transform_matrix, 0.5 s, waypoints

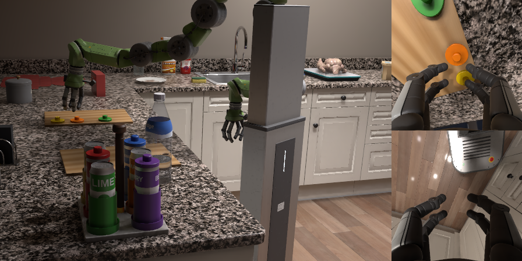R 248 -201 808, 0 0 -100, 12 99 0, 40, tips 18 -28 147, 18 28 146, -18 28 146, -18 -28 146. L 642 447 987, 12 8 -99, -58 82 0, 33, tips 18 25 147, 18 -25 147, -18 -25 146, -18 25 146. Base. Camera -1193 1629 1471, 66 -71 -26, -73 -69 3
right matrix: -0.992 0.123 0.002 0.248 0.123 0.992 -0.003 -0.201 -0.002 -0.002 -1.000 0.808; gripper: 0.040; thumb: 0.018 -0.028 0.147; index: 0.018 0.028 0.146; middle: -0.018 0.028 0.146; ring: -0.018 -0.028 0.146
left matrix: -0.809 -0.575 0.118 0.642 -0.569 0.818 0.083 0.447 -0.144 -0.001 -0.990 0.987; gripper: 0.033; thumb: 0.018 0.025 0.147; index: 0.018 -0.025 0.147; middle: -0.018 -0.025 0.146; ring: -0.018 0.025 0.146
base: 0.000 0.000 0.000

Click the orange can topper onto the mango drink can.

right matrix: -0.992 0.122 0.002 0.246 0.122 0.992 -0.004 -0.200 -0.003 -0.003 -1.000 0.809
left matrix: -0.809 -0.575 0.122 0.640 -0.568 0.818 0.093 0.444 -0.153 0.006 -0.988 0.946; middle: -0.018 -0.025 0.147; ring: -0.018 0.024 0.147
